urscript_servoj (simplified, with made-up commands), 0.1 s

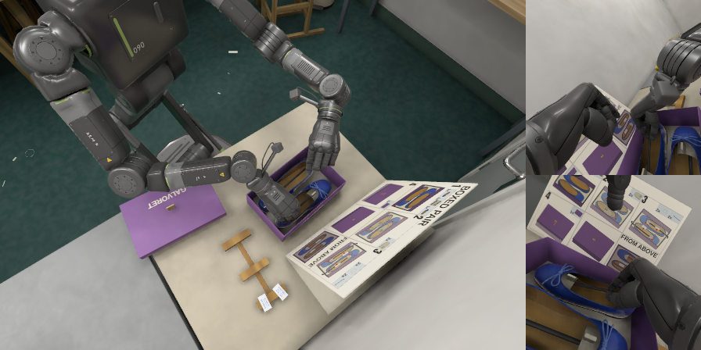R joints 37 14 -46 81 -2 -58 65, 612 -71 58, 30 19 -93, 94 -21 26, 0, tips 15 38 125, 16 54 126, 7 43 67, -10 42 60, -21 40 54. L joints 48 14 -31 68 91 -55 -58, 599 -6 204, 22 -57 -79, -29 74 -61, 0, tips 21 -44 80, 18 -48 125, 6 -44 74, -10 -40 66, -23 -39 60. Torso joints 352. Base. Camera 688 -354 902, -24 35 -91, 81 59 1
right: servoj([0.6506, 0.2503, -0.8078, 1.4078, -0.0406, -1.0040, 1.1397])
right: rq_move(255)
right: set_thumb([0.015, 0.038, 0.125])
right: set_index([0.016, 0.054, 0.126])
right: set_middle([0.007, 0.043, 0.067])
right: set_ring([-0.010, 0.042, 0.060])
right: set_little([-0.021, 0.040, 0.054])
left: servoj([0.8459, 0.2443, -0.5435, 1.1850, 1.5885, -0.9591, -1.0105])
left: rq_move(255)
left: set_thumb([0.021, -0.044, 0.080])
left: set_index([0.018, -0.048, 0.125])
left: set_middle([0.006, -0.044, 0.074])
left: set_ring([-0.010, -0.040, 0.066])
left: set_little([-0.023, -0.039, 0.060])
set_torso([0.352])
set_base([0.000, 0.000, 0.0000])

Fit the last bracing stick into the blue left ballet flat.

right: servoj([0.6458, 0.2338, -0.8003, 1.3850, -0.0446, -0.9726, 1.1556])
right: set_thumb([0.016, 0.044, 0.123])
right: set_index([0.017, 0.049, 0.124])
right: set_ring([-0.010, 0.041, 0.060])
left: set_middle([0.006, -0.043, 0.075])
left: set_little([-0.023, -0.039, 0.059])
set_base([0.000, 0.000, -0.0002])
